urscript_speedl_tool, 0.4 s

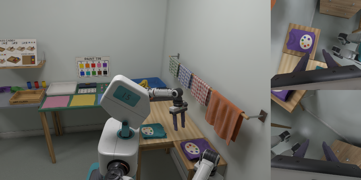R 380 884 636, 11 99 9, 62 0 -78, 60. L 337 819 1082, 14 97 -22, -85 0 -53, 59. Base. Camera 1024, 1 44 90, 100 -2 0

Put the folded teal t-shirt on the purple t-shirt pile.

speedl(in_tool([0.002, -0.002, 0.001, 0.00, 0.00, 0.00]), a=5) # right
rq_move(135) # right
speedl(in_tool([-0.001, 0.000, -0.001, 0.00, 0.00, 0.00]), a=5) # left
rq_move(137) # left
set_base([0.044, 0.005, 0.538])
